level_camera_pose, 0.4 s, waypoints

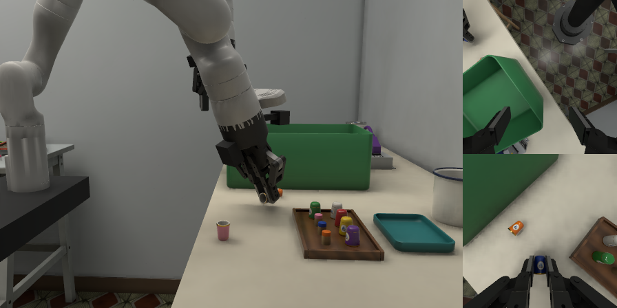R 61 193 699, 33 90 27, 62 0 -79, 18. L -27 65 957, 1 100 -8, -80 6 60, 85. Camera 232, 0 19 98, 100 0 0
R515548425533590527562500421018 L493516489501600492420506560085

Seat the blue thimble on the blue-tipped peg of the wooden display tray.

R513545422530594515531505405014
